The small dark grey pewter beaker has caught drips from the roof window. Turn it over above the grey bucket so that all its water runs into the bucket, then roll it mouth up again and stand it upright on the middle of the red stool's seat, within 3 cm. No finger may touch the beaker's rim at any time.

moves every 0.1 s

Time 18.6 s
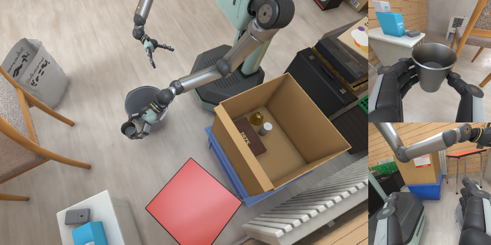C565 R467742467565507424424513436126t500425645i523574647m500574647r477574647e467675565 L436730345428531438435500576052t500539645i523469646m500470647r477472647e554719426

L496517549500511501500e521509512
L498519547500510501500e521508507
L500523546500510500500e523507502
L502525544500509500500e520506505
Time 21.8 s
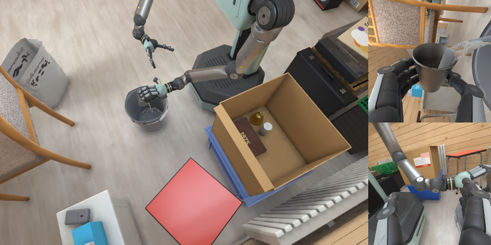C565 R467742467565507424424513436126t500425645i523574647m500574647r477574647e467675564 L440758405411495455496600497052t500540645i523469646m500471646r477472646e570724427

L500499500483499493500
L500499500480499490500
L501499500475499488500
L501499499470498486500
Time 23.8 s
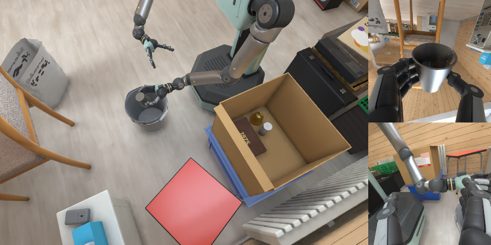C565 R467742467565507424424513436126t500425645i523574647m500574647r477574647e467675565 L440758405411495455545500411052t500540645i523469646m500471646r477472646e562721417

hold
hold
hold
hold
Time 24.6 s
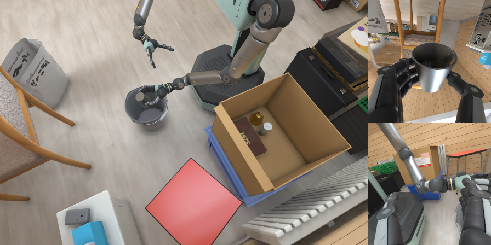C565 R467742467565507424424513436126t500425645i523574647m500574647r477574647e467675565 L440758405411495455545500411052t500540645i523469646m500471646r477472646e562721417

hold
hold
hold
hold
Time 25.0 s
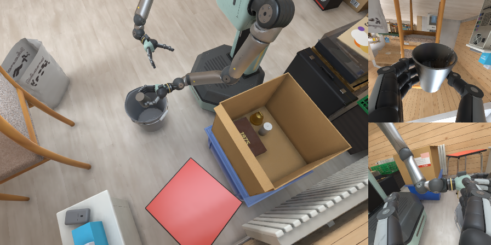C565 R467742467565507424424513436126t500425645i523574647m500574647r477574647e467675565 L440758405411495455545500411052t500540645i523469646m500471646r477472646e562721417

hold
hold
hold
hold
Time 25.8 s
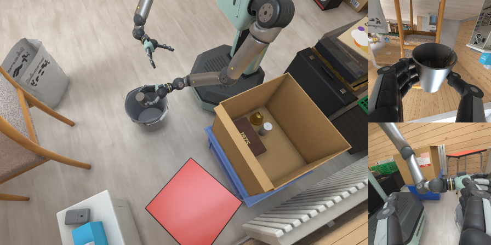C565 R467742467565507424424513436126t500425645i523574647m500574647r477574647e467675565 L440759405411495455545500411052t500540645i523469646m500471646r477472646e559719414

L500498499502500501500e491495495
L501498499510500505500e496498499
L501499500520501510500
L501499501530502515500
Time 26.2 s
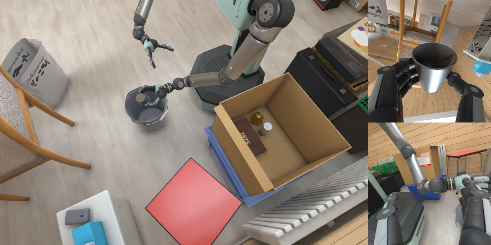C565 R467742467565507424424513436126t500425645i523574647m500574647r477574647e467675564 L440759405411495455543524413052t500540645i523469646m500471646r477472646e557719413

L500498500539502519500
L500498500544502522500
L501499500545503523500
L501499500546503523500e508504507
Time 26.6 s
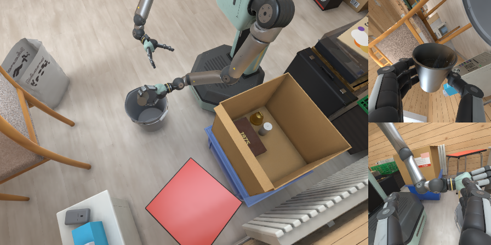C565 R467742467565507424424513436126t500425645i523574647m500574647r477574647e467675564 L440758405411495455521584449052t500540645i523469646m500471646r477472646e561721417

L501499499547503523500
L501498500547503523500
L501498500546502523500
L501499499545502522500e505502512
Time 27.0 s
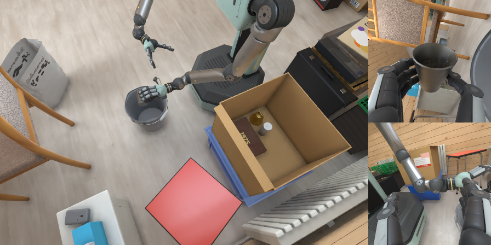C565 R467742467565507424424513436126t500425645i523574647m500574647r477574647e467675565 L440758405411495455490599509052t500540645i523469646m500471646r477472646e566723421

L501499500542502521500
L501499500537502519500
L498497498532502516500
L492492492525501512500
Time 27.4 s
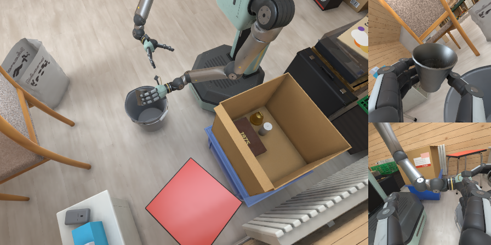C565 R467742467565507424424513436126t500425645i523574647m500574647r477574647e467675564 L439758404411495455464568564052t500540645i523469646m500471646r477472646e568723426

L487487486519500508500
L485485483516499506500
L486485482516498505500e491498496
L487485482517497505500e491498497
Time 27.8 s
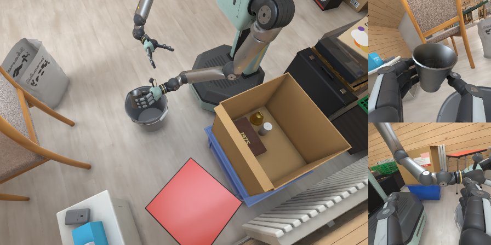C565 R467742467565507424424513436126t500425645i523574647m500574647r477574647e467675564 L432752397412499452457546578052t500540645i523469646m500471646r477472646e565723425

L488485481517495504500e490498500
L489484481517494504500
L491484480516493503500
L492484478516492502500e487495500
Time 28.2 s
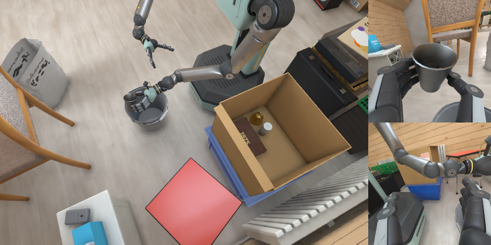C565 R467742467565507424424513436126t500425645i523574647m500574647r477574647e467675565 L428746388417508444447522582052t500540645i523469646m500471646r477472646e562722426

L493484478515491502500e485494500
L495484477514490502500
L496484476514489501500
L498482473512487500500e477490502
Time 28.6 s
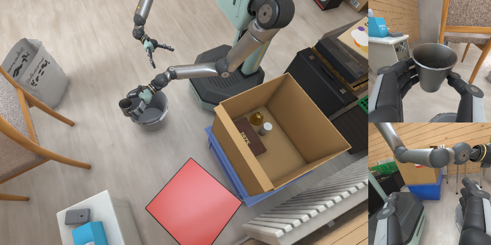C565 R467742467565507424424513436126t500425645i523574647m500574647r477574647e467675564 L426740377427519435434504575052t500540645i523469646m500471646r477472646e555719427

L500482470510485498500e474487495
L502481468508484496500e471484496
L505481466506484495500e469482499
L508482466505483496500e469479499
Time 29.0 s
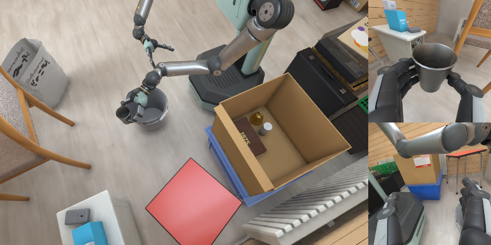C565 R467742467565507424424513436126t500425645i523574647m500574647r477574647e467675565 L427732362445531422418500558052t500540645i523469646m500471646r477472646e543713426

L510483467504483497500
L512484467502482499500
L514485467501482500500
L516486468500482500500
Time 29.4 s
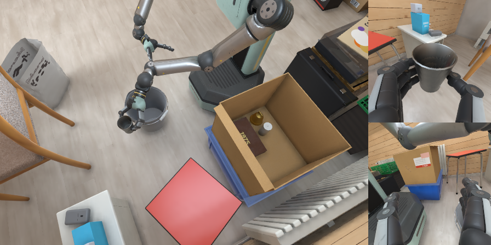C565 R467742467565507424424513436126t500425645i523574647m500574647r477574647e467675565 L433726347468534411406500533052t500540645i523469646m500471646r477472646e530703424

L517486468500481500500
L518486467500482499500
L517487470500484500500
L513491480500489500500
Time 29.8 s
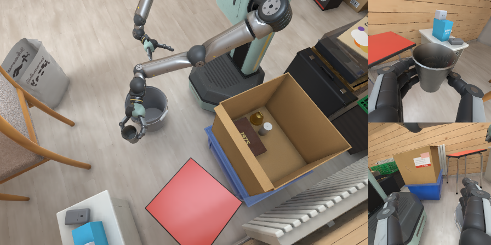C565 R467742467565507424424513436126t500425645i523574647m500574647r477574647e467675565 L441721334492534406400500509052t500540645i523469646m500471646r477472646e518687419

L508495490500494500500
L506496493500496500500
L506495493500497500500
L506496493500497500500
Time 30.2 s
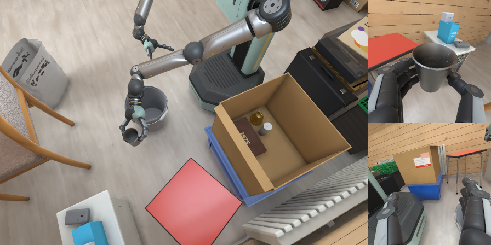C565 R467742467565507424424513436126t500425645i523574647m500574647r477574647e467675565 L443720331498534406400500503052t500540645i523469646m500471646r477472646e513679417

L507496490500496501500
L507494491500496501500
L507496495501497500500
Re500501498 L506497495501497500500e497487492
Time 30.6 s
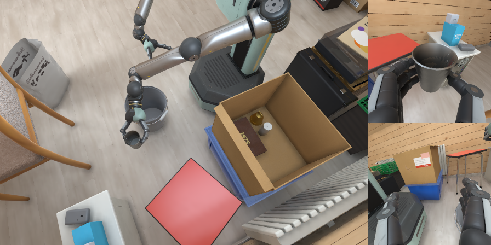C565 R468742467565507424424513436126t500425645i523574647m500574647r477574647e467676565 L444720328502534406400500498052t500540645i523469646m500471646r477472646e509670414

L506496494500496500500e498484490
L513494487499492500500e499489493
L524500479500487499500e500494489
L530494472500484499500e501490483
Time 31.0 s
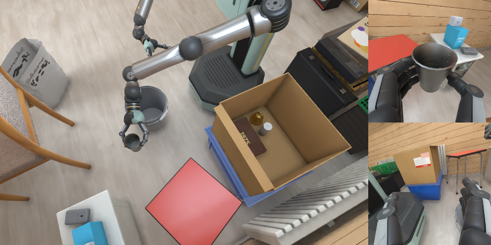C565 R467742467565507424424513436126t500425645i523574647m500574647r477574647e467675565 L445717324505534406400499494052t500540645i523469646m500471646r477472646e509666411

L535493467500483499500e502488477
L537492462501483499500
L535491461501487500500
L534492462500490500500
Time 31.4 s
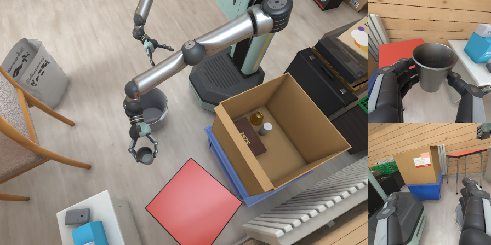C565 R467742467565507424424513436126t500425645i523574647m500574647r477574647e467675564 L461714306529534411405500470052t500540645i523469646m500471646r477472646e510661401

L536493462500493500500
L536494463e507505486
L539495463500499500500e507513493
L540497465e506522502
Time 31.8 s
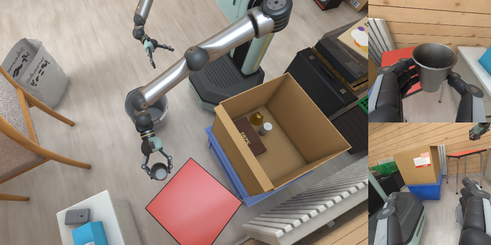C565 R467742467565507424424513436126t500425645i523574647m500574647r477574647e467675565 L475712291533535412406500465052t500540645i523469646m500471646r477472646e513663395

L540498467
L540500468
L540503468
L540509467
